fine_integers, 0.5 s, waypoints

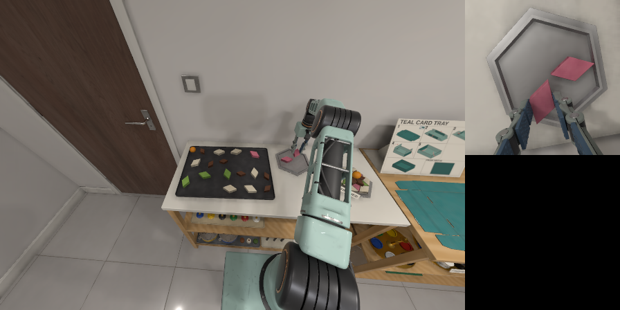R 672 -204 63, 0 -1 -100, -5 100 -1, 34. Base. Camera -1 140 714, 68 4 -73, 6 -100 0
67155,-20381,6260,743,-31381,150,3426,0,0,0

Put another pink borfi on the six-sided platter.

67155,-20381,4060,863,-31393,182,3241,4,11,-2
